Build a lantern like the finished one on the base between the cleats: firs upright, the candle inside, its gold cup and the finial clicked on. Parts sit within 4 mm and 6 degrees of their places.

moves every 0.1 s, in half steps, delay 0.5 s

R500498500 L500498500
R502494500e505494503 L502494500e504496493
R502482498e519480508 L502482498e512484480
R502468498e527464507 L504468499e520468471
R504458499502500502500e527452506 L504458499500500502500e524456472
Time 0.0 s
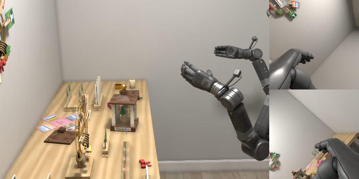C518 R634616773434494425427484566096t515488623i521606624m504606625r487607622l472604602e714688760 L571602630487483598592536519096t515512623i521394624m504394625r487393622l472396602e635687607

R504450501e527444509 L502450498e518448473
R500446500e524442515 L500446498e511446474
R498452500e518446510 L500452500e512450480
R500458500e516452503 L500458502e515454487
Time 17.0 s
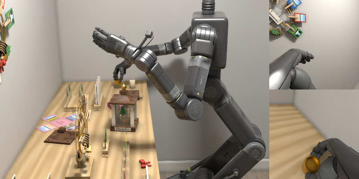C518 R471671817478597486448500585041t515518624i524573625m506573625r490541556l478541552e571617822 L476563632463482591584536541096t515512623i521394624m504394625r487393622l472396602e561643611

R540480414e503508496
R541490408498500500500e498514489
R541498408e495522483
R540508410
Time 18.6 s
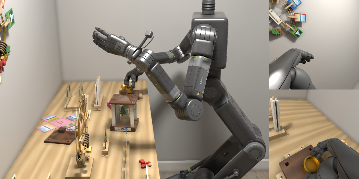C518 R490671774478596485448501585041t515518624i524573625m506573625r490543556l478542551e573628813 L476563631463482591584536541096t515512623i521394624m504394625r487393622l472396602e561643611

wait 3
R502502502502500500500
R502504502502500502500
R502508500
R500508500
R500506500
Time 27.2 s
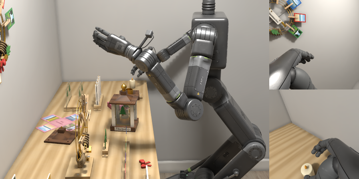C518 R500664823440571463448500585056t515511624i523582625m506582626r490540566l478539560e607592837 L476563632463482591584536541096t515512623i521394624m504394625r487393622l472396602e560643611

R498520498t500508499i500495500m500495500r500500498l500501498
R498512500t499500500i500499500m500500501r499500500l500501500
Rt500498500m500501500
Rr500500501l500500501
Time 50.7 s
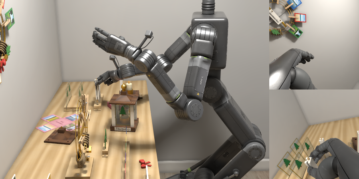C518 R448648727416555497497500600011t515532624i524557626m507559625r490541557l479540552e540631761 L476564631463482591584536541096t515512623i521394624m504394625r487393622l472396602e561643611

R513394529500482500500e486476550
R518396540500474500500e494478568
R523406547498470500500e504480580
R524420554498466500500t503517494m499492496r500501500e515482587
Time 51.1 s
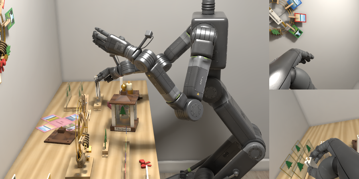C518 R448641728416555497496500600011t515532624i524557626m507559625r490542556l478541551e539630762 L476564631463482591584535541096t515512623i521394624m504394625r487393622l472396602e561643611

R525434556500464502500e525484591
R525450556500462502500e536486593
R525462556498462500500e545484591
R525470556498462500500e554482588
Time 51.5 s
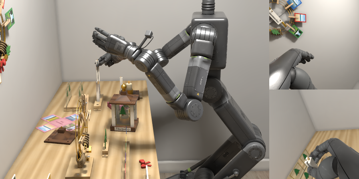C518 R451620733417555486483500599011t515532624i524557626m507559625r490542556l478541551e536625774 L476564631463482591584536541096t515512623i521394624m504394625r487393622l472396602e561643611

R525480556500462500500e562480588
R525490558500462500500e571476586
R525496558498464500500e576472580
R525504556498462500500
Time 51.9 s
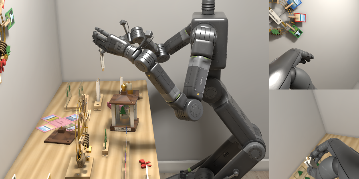C518 R456605744424554464458501591011t516532624i524557626m507559625r490543556l478541551e541621793 L476564631463482591584536541096t515512623i521394624m504394625r487393622l472396602e561643611

R524510554498462500500
R524518554498462500500
R522526553498462498500
R522538553498462498500
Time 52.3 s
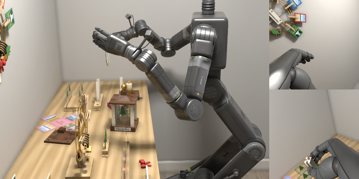C518 R462601755438555444434501575011t516532624i524557626m507559625r490543556l478541551e554617812 L476564631463482591584536541096t515512623i521394624m504394625r487393622l472396602e561643611

R522548551500464500500
R522564551500464500500
R521576549500464500500
R518588542498468500500
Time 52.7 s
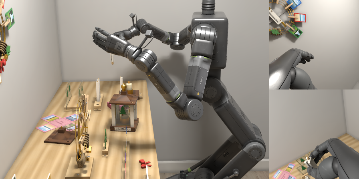C518 R468603766456554428415502553011t516532624i524557626m507559625r490543556l478541551e571609827 L476563631463482591584536541096t515512623i521394624m504394625r487393622l472396602e561643611

R516596532498474500500
R512600521500480500500
R507596514502486500500
R505578507502492500500
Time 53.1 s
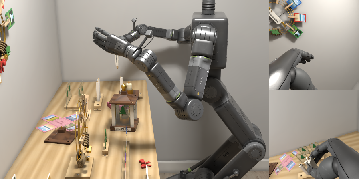C518 R473614778478554419404503529011t516532624i524557626m507559625r490543556l478541551e581603833 L476563632463482591584536541096t515512623i521394624m504394625r487393622l472396602e561643611

R504562503
R502542500
R500526500
R500510500500498500500
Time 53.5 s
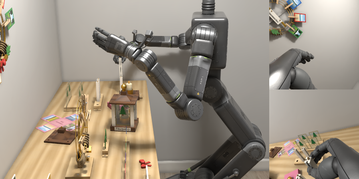C518 R477635785494553416401504509011t516532624i524557626m507559625r490543556l478541551e582612828 L476563632463483591584536541096t515512623i521394624m504394625r487393622l472396602e561643611

hold
hold
R500498498
hold
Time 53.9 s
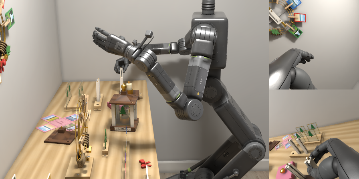C518 R478649787497554416400504506011t516532624i524557626m507559625r490543556l478541551e581619824 L476563632463483591584536541096t515512623i521394624m504394625r487393622l472396602e561643611

R500500500t503517495m499493498
R500502500500498502500
R500502498497498504500
R498504498497498504500
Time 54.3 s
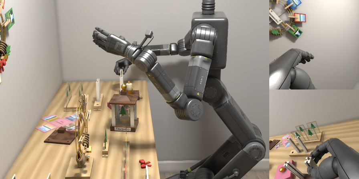C518 R478650787498554416400504505011t516532624i524557626m507559625r490543556l478541551e581620823 L476563632463482591584536541096t515512623i521394624m504394625r487393622l472396602e561643611

R498506500498498502500
R500506500
R500506500
R500508500
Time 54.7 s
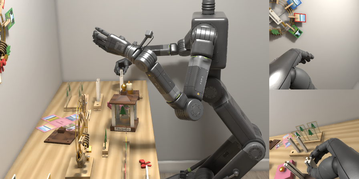C518 R478651786498553415400503504011t516532624i524558626m506558626r490543556l478541551e581620823 L476563632463482591584536541096t515512623i521394624m504394625r487393622l472396602e561643611

hold
hold
Rt500517494i497489496
hold
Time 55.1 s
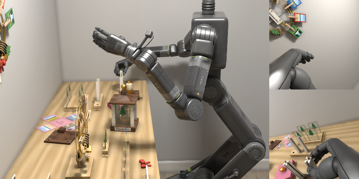C518 R478652786498552415400501503011t517532624i524558626m506558626r490543556l478541551e580621822 L476563632463482591584536541096t515512623i521394624m504394625r487393622l472396602e561643611

hold
R502500498
R502496500
R502492500t499517495
R500488500
R500490500
R500494500
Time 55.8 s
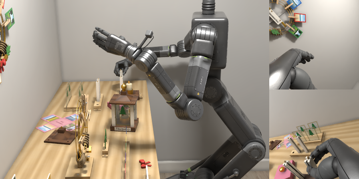C518 R478652786498552414400501503011t517532624i524558626m506558626r490543556l478541551e580622822 L476563631463482591584536541096t515512623i521394624m504394625r487393622l472396602e561643611

hold
hold
hold
hold
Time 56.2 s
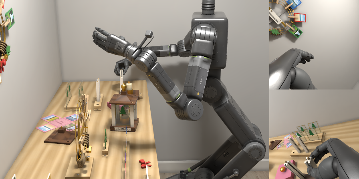C518 R478651786498552415400502503011t515532624i524557626m506559626r490543556l478541551e580621822 L476563632463482591584536541096t515512623i521394624m504394625r487393622l472396602e561643611

R498498498
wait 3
R500498500502500498500
R500498500505500497500
R500498500505500497500
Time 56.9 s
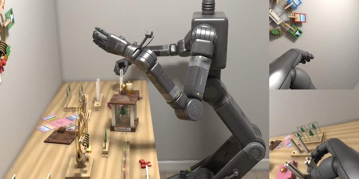C518 R478650786498552415400502503011t515532625i524557626m506559626r490543556l478541551e580621822 L476563632463482591584536541096t515512623i521394624m504394625r487393622l472396602e561643611

R500498500505500497500t501517494i499491496m500493496
hold
hold
hold
R500500498501498496500
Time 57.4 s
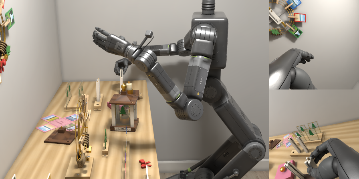C518 R478650786499554416400503503011t515532625i524557626m506559626r490543556l478541551e580620823 L476563632463482591584536541096t515512623i521394624m504394625r487393622l472396602e561643611

R500500498501498494500
R500500500501500496500
hold
R500498500
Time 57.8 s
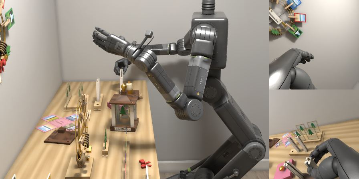C518 R478650786500555417400504503011t515532624i525557625m506559625r490543556l478541551e580619823 L476563632463482591584536541096t515512623i521394624m504394625r487393622l472396602e561643611

hold
hold
R500502500500502498500
R500504500501502496500
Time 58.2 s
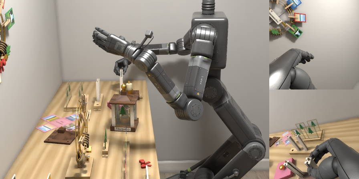C518 R478651786502556417400507503011t515532624i525557625m506559625r490543556l478541551e579619824 L476563632463482591584536541096t515512623i521394624m504394625r487393622l472396602e561643611

R500506498
R500506498
R500508500
R500508500
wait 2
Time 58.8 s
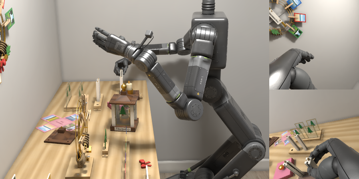C518 R478651786502556417400508504011t515532624i525557625m506559625r490543556l478541551e579618824 L476563632463482591584536541096t515512623i521394624m504394625r487393622l472396602e561643611

hold
R500508500
R500518500
R502518500t502517494i498492497
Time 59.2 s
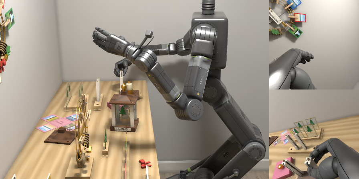C518 R478653786502556417400509504011t515532624i525557625m506559625r490543556l478541551e579619823 L476563632463482591584536541096t515512623i521394624m504394625r487393622l472396602e561643611

R500510500t502513496i498494498m500494497
R500504500t501504499i499498499m500498499
Rt500499500i500501500m500501500
Rt499499500m500501500
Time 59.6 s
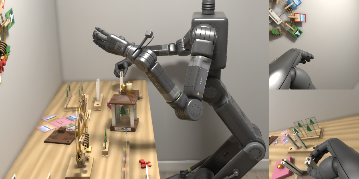C518 R478655786502556417400509504011t515532624i525557625m506559625r490543556l478541551e578620823 L476563632463482591584536541096t515512623i521394624m504394625r487393622l472396602e561643611

Rt499499500i500502500m500502500
Rt499498500i500502500m500502500
Rt500495500i500507500m500506500r500499501l500499501
Rt500493500i500510500m500508500r500500503l500499504
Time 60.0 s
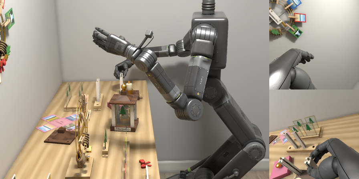C518 R478657786502556417400508504012t516531624i524558625m506559625r490543556l478541551e578621822 L476563631463482591584536541096t515512623i521394624m504394625r487393622l472396602e561643611

Rt500496500r500499504l500499503
Rr500499503l501499506
Ri499501500r500497504l501499504
Rr500498504l501499504
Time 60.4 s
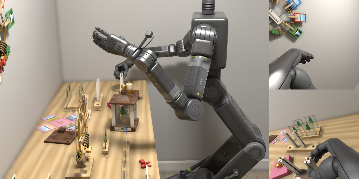C518 R478657786502556417400509504017t515529625i524560625m506562625r490543556l478541551e578621822 L476563632463482591584536541096t515512623i521394624m504394625r487393622l472396602e561643611

hold
Rr500500502
Rr500500502
hold
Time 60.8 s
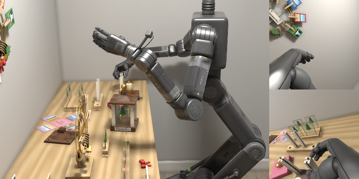C518 R478657786502556417400509504030t515524625i524569625m507569625r490542560l478540555e578621822 L476563632463482591584536541096t515512623i521394624m504394625r487393622l472396602e561643611

hold
R500486500r500501501
R500468500
R500446500
R495434495e500468520
R473432480504498503500
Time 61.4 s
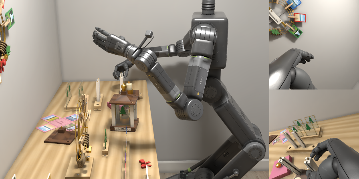C518 R478657786502556417400509504030t515524625i523569625m507569625r490540565l479539559e578621822 L476563632463482591584536541096t515512623i521394624m504394625r487393622l472396602e561643611

R450442463505496503500i500501500
R429458445507494505500
R415474436509494506500m500501500
R409490433509494506500
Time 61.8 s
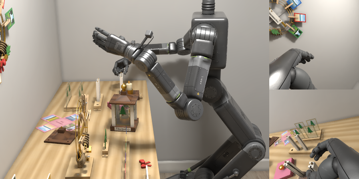C518 R478649786502556417400509504030t515524625i523569625m507569625r490540566l479539559e579618824 L476563632463482591584536541096t515512623i521394624m504394625r487393622l472396602e561643611

R415502436509494508500t500499500
R427516445509494508500
R443526458507496505500
R466530475
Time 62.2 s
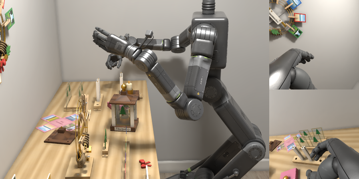C518 R466638777503560420400505500031t515524625i523570625m507570625r490540566l479539559e569615823 L476563632463482591584536541096t515512623i521394624m504394625r487393622l472396602e561643611

R486528489502500502500
R496514497
R502502500
hold
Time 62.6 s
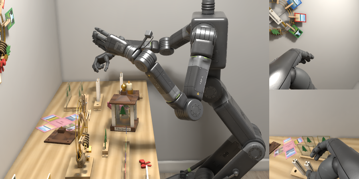C518 R448640764504565424400501495032t515523625i523570625m507570625r490540566l479539559e550615810 L475564631463482591584535541096t515512623i521394624m504394625r487393622l472396602e561643611

hold
hold
hold
hold
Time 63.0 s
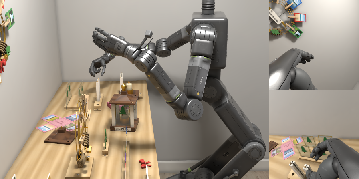C518 R445645762504565424400500495032t515523625i523570625m507570625r490540566l479539559e545616804 L476564631463482591584536541096t515512623i521394624m504394625r487393622l472396602e561643611

R504498503
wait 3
R501504494
R501512486
R503524476500502500500
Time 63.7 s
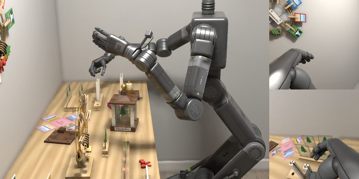C518 R445645762503565424400500495032t515523625i523570625m507570625r490540566l479539559e545616805 L476564631463482591584536541096t515512623i521394624m504394625r487393622l472396602e561643611

R504532470t500501500
R503532474500502500500t501506499i500498499m500497499r500500499
R503528486t500503500i500498500m500498500r500499500
R503524496t500505500i500496500m500495500r500499500
R500518498r500500501
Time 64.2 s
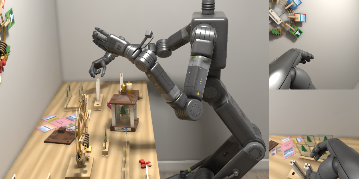C518 R445647760503566425400500495032t515523625i523570625m507570625r490540566l479539559e545617804 L476564631463482591584536541096t515512623i521394624m504394625r487393622l472396602e561643611

R500508500t500504500i500496500m500495500r500501500
Rt500504500i500496500m500495500
Rt500504500i500496500m500495500
Rt500504500i500496500m500495500
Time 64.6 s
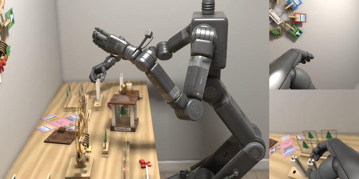C518 R446654756503566425400500497027t515527624i523568625m507568625r490540566l479539559e546620801 L476564631463482591584536541096t515512623i521394624m504394625r487393622l472396602e561643611

Rt500504500i500496500m500495500
Rt500499500i500495500m500501500
Rt500504499i500499500m500498499
Rt501512497i499497499m499495498r500500498l500500499
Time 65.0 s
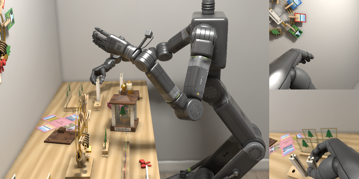C518 R445656755503566424400500497016t515531624i523563625m507562625r490540566l479539559e546621800 L476564631463482591584536541096t515512623i521394624m504394625r487393622l472396602e561643611

R502492500t502518494i499495498m499492497r500500497l500500497
R502484500t502519493i499493497m499491496l501500497
R502470500i499491497m500490496r500500497e499486516
R502462500t501517494r500500497l501501498
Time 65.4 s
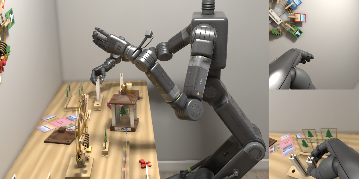C518 R445656755502566425400500497014t515531625i524560626m507560626r490540566l479539559e546621800 L476564631463482591584536541096t515512623i521394624m504394625r487393622l472396602e561643611

R502466502l501501498
R502478502r500500497l500500498
Rl500500498
Rr500501497l500500498
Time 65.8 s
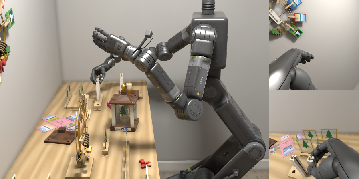C518 R445654755503566425400500497011t515534624i524561625m506560626r490540563l479539556e546621800 L476564631463482591584536541096t515512623i521394624m504394625r487393622l472396602e561643611

hold
Rr499501498l500501498
R502496500
R502484500
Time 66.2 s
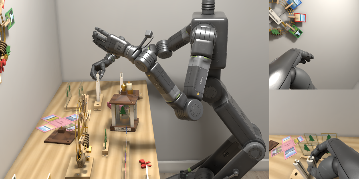C518 R445648756502566425400500497011t515534624i524560625m507560626r490540560l479540554e546618803 L476564631463482591584536541096t515512623i521394624m504394625r487393622l472396602e561643611

R502468500r500501499l500501499
R506444501
R510424502
R516406503
R524396503
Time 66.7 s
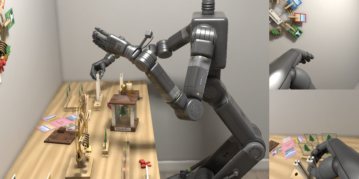C518 R445648756503566424400500497011t515534624i524560625m507560626r490541557l479541551e546618803 L476564631463482591584536541096t515512623i521394624m504394625r487393622l472396602e561643611

R534396505
R544400507500500500500e520462543
R558408508500500502500
R569420510
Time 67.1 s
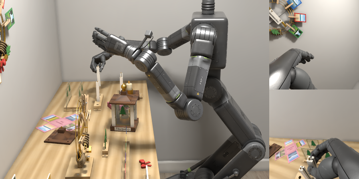C518 R446637756502566425400500497011t515534624i524560625m507560626r490542556l478542551e546614807 L476564631463482591584536541096t515512623i521394624m504394625r487393622l472396602e561643611

R583436513500500500500
R595456513502500500500
R601486514502500502500
R601512514
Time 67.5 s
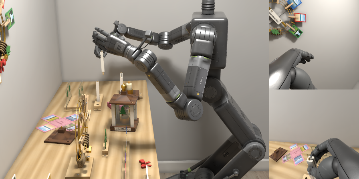C518 R454613757502566425400499497011t515534624i524560625m507560626r490542556l478542551e549607815 L476564631463482591584535541096t515512623i521394624m504394625r487393622l472396602e561643611

R593540513
R584562511e599480534
R567580509500500502500
R556590507
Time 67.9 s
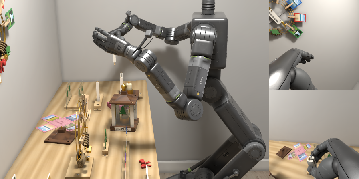C518 R473601759500567426400498498011t515534624i524560625m507560626r490542556l478542551e560602826 L476564631463482591584536541096t515512623i521394624m504394625r487393622l472396602e561643611

R542596506
R530598504
R520596504
R514590503t502517495m499489495r500501499
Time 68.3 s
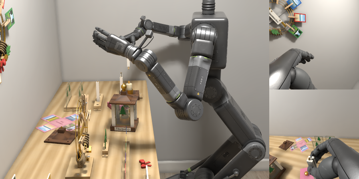C518 R490609762500567426400497498011t515534624i524560625m507560626r490542556l478542551e582599835 L476563632463482591584536541096t515512623i521394624m504394625r487393622l472396602e561643611

R508576500
R504558501502500500500
R502540500
R500524500
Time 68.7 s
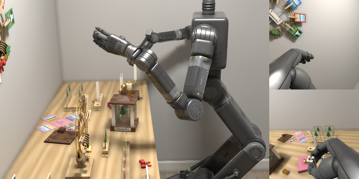C518 R500630763499567425400496499011t515534624i524560625m507560626r490542556l478542551e594597836 L476563631463482591584536541096t515512623i521394624m504394625r487393622l472396602e561643611

hold
hold
hold
hold
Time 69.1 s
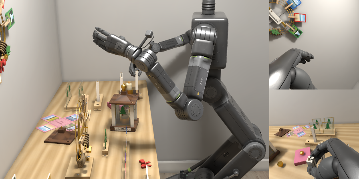C518 R503648764499567426400496498011t516534625i524560625m507559626r490543556l478542550e596603834 L476563632463482591584536541096t515512623i521394624m504394625r487393622l472396602e561643611

hold
R496498499
hold
hold
hold
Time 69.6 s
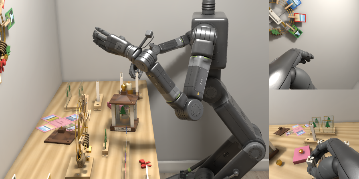C518 R503650763499567426400496498011t516534625i524560625m507559626r490543556l478542550e596605834 L476563632463482591584536541096t515512623i521394624m504394625r487393622l472396602e561643611

R498506500498496500500
R498510502498492498500
R498510502
R498508500500498500500
R500508500
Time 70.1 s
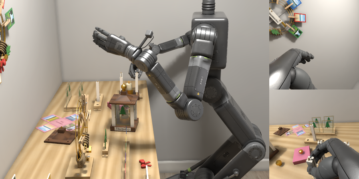C518 R502650763499567426400496498011t516534625i524560625m507559626r490543556l478542550e596605834 L476563632463482591584536541096t515512623i521394624m504394625r487393622l472396602e561643611

R500506500
hold
hold
hold
